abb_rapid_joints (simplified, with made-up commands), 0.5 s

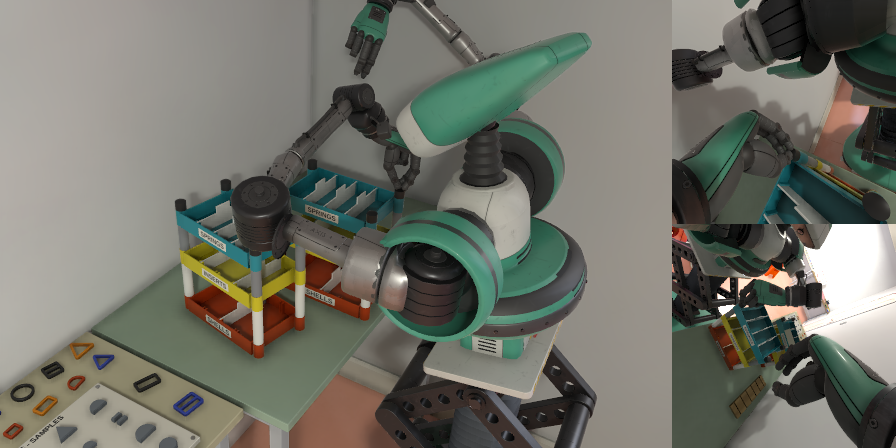R joints 121 66 -74 73 136 -111 -85, 448 -345 434, 28 17 -95, -37 93 6, 16, tips 15 31 124, 24 63 126, 6 62 126, -10 41 66, -22 39 60. L joints 102 5 -74 99 118 -74 -35, 264 -170 278, -1 0 -100, 65 76 -1, 0, tips 15 -43 122, 23 -55 124, 6 -50 123, -10 -40 61, -21 -40 55. Torso joints 221. Base. Camera -197 1023 978, 38 -75 -53, -88 -47 3
T_ROB_R: MoveAbsJ [121.0,66.2,-74.2,73.2,135.8,-111.2,-85.3], v10, fine, tool0;
T_ROB_R: g_MoveTo 16.1;
T_ROB_R: Set_thumb [15.1,31.2,124.5];
T_ROB_R: Set_index [23.6,62.7,125.7];
T_ROB_R: Set_middle [6.5,62.0,125.7];
T_ROB_R: Set_ring [-10.2,40.6,66.0];
T_ROB_R: Set_little [-21.8,38.8,59.7];
T_ROB_L: MoveAbsJ [102.1,4.7,-74.3,98.6,117.7,-74.4,-35.3], v10, fine, tool0;
T_ROB_L: g_MoveTo 0.0;
T_ROB_L: Set_thumb [15.2,-42.6,122.3];
T_ROB_L: Set_index [23.3,-55.0,124.3];
T_ROB_L: Set_middle [6.3,-50.4,122.8];
T_ROB_L: Set_ring [-9.6,-40.3,60.7];
T_ROB_L: Set_little [-20.7,-39.9,55.0];
Set_torso [221.2];
Set_base [0.0,0.0,0.0];

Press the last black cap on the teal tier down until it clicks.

T_ROB_R: MoveAbsJ [121.1,65.8,-74.2,72.6,135.7,-111.4,-85.5], v10, fine, tool0;
T_ROB_R: g_MoveTo 16.4;
T_ROB_R: Set_thumb [15.3,31.3,124.5];
T_ROB_R: Set_index [23.7,63.0,125.7];
T_ROB_R: Set_middle [6.5,62.1,125.7];
T_ROB_R: Set_ring [-10.3,40.8,65.8];
T_ROB_R: Set_little [-21.5,38.7,59.7];
T_ROB_L: MoveAbsJ [101.0,4.9,-75.9,99.2,116.6,-74.0,-35.7], v20, fine, tool0;
T_ROB_L: g_MoveTo 0.4;
T_ROB_L: Set_thumb [15.4,-43.9,122.2];
T_ROB_L: Set_index [23.2,-53.4,124.1];
T_ROB_L: Set_middle [6.3,-50.8,123.2];
T_ROB_L: Set_ring [-9.6,-41.3,59.1];
T_ROB_L: Set_little [-20.7,-40.3,53.5];
Set_torso [220.0];
